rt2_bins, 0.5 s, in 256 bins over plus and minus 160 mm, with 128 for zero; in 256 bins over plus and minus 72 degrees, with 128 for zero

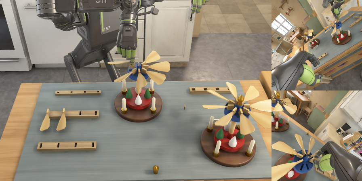R 475 -143 250, 5 -3 -100, 82 -57 6, 0, tips 14 40 124, 16 55 125, 7 45 62, -10 42 56, -22 42 51. L 360 269 310, 0 -1 -100, -87 49 0, 32, tips 15 -23 124, 24 -71 125, 6 -70 126, -10 -40 66, -21 -39 60. Base. Camera 1348 -704 1008, -63 42 -66, 55 83 0

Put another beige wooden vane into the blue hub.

0 127 127 121 128 125 125 255 129 127 128 128 128 128 128 128 128 128 128 128 128 128 128 128 128 128 128 128 128 169 128 128 128 128 128 128 128 128 128 128 128 128 128 128 128 128 128 128
